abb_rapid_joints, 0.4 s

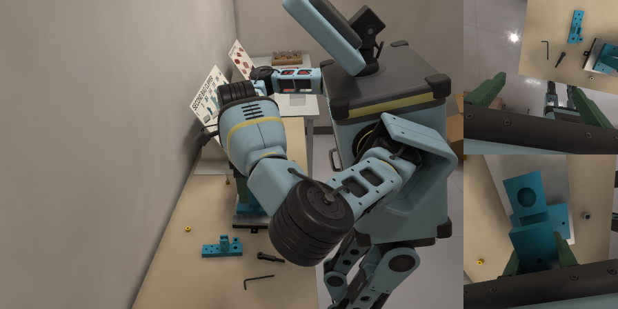R joints 99 26 -100 116 -97 81 0, 361 -70 142, 0 0 -100, -100 0 0, 40. L joints 125 59 -84 124 -64 105 -112, 330 259 383, -2 1 -100, -1 -100 -1, 110. Torso joints 500. Base. Camera 223 896 851, 18 -84 -52, -98 -14 -11
T_ROB_R: MoveAbsJ [99.2,26.4,-99.9,115.7,-97.3,80.8,0.2], vmax, fine, tool0;
T_ROB_R: g_MoveTo 40.0;
T_ROB_L: MoveAbsJ [125.1,58.8,-84.1,123.6,-64.2,105.2,-111.8], vmax, fine, tool0;
T_ROB_L: g_MoveTo 110.0;
Set_torso [499.8];
Set_base [0.0,0.0,0.0];

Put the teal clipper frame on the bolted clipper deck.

T_ROB_R: MoveAbsJ [98.6,26.5,-100.2,115.7,-97.8,80.6,0.2], vmax, fine, tool0;
T_ROB_R: g_MoveTo 30.0;
T_ROB_L: MoveAbsJ [125.0,58.9,-84.1,123.7,-64.2,105.1,-111.8], vmax, fine, tool0;
Set_base [-0.1,-0.1,0.0];
